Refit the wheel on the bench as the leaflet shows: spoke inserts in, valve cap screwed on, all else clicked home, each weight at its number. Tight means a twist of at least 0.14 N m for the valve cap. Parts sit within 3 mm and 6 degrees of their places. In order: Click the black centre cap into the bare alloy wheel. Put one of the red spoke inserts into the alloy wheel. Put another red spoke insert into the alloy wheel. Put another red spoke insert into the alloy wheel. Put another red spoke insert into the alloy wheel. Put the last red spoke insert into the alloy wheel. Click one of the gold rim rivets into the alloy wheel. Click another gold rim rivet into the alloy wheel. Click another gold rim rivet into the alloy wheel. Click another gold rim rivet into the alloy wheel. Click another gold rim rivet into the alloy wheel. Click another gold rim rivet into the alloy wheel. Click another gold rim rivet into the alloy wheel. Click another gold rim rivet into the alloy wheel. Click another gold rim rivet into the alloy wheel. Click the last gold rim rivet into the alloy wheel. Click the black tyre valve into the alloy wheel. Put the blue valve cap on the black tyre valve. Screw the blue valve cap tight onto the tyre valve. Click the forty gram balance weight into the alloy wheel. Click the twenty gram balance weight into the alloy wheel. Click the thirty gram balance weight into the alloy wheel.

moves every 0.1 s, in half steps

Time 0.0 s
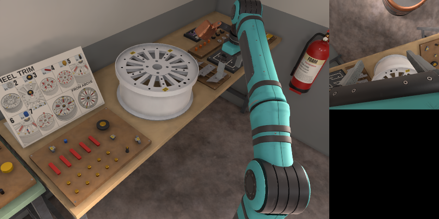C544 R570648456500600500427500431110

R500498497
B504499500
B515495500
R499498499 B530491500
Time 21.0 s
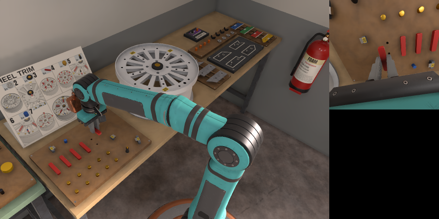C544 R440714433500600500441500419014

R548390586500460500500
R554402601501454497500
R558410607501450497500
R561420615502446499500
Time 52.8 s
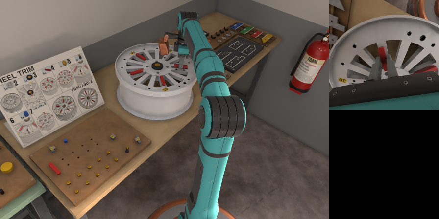C544 R531688518500600500492500400014

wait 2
R500498498
hold
R500502498
R500510498
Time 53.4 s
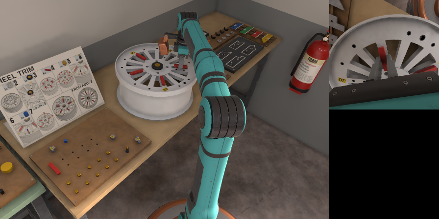C544 R531689518500600500492500400014

R500516498
R500518498
R500516496
R500510496
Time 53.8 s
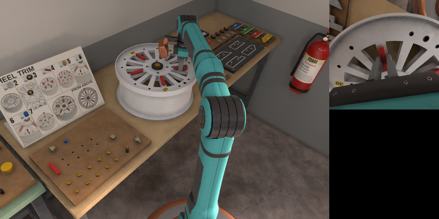C544 R531692518500600500492500400014

R500506496
hold
hold
R500498498498500500514
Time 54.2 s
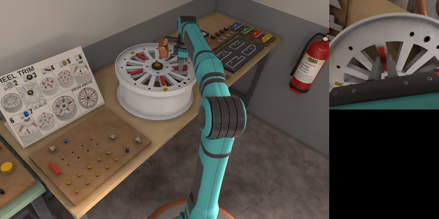C544 R531693518500600501492501400016

R500496498
R502494498
R502490496
R500482496
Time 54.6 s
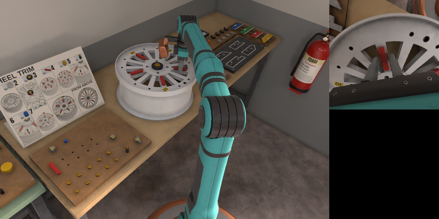C544 R531692518500600500492500400028

R498472494
R485454483502502500500
R469442464502504500500
R440442435500508500500
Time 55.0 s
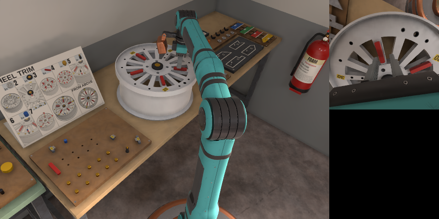C544 R527684514500600501490501400028

R415452409500512500500
R396470392500516500500
R389482385500516500500
R387492384500516500500
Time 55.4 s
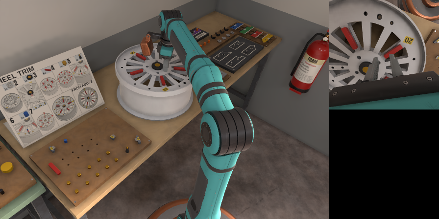C544 R509679496501600501481501402028

R387500382498516502500
R388504382498518502500
R389508382498518502500
R389512382501516502500
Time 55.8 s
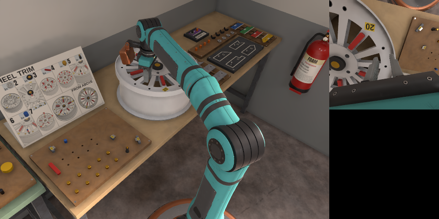C544 R489681476501600501471501404028

R389516382501516502500
R387520383499516503500
R388522384499516503500
R388526384498516501500
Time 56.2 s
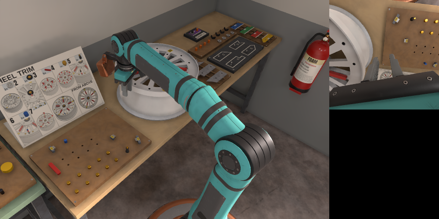C544 R469684455501600501461501408028

R389528385498516501500
R389532384499516503500
R390536386499516503500
R391538387499516503500
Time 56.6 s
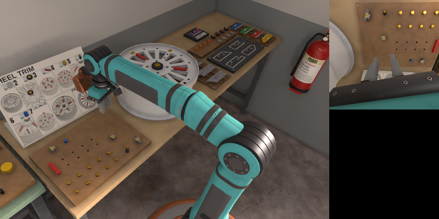C544 R449690435501600501452501412028

R391540387498516501500
R392546388499516503500
R393550389499516503500
R396556390498516504500
